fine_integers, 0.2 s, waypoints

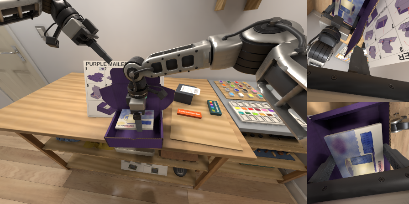R 430 -4 105, 0 0 -100, -99 17 0, 105. L 536 97 317, -11 -61 -79, 98 4 -17, 0. Base. Head -8 38. Camera 125 -12 425, 78 -11 -62, -14 -99 0
43043,-381,10485,20252,-23999,9,10469,53629,9728,31670,18020,19884,-7879,0,0,0,0,-1398,6646

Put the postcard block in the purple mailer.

43126,-496,8585,20269,-24013,7,10182,53629,9747,31661,18017,19883,-7883,0,23,-1,2,-1377,6634
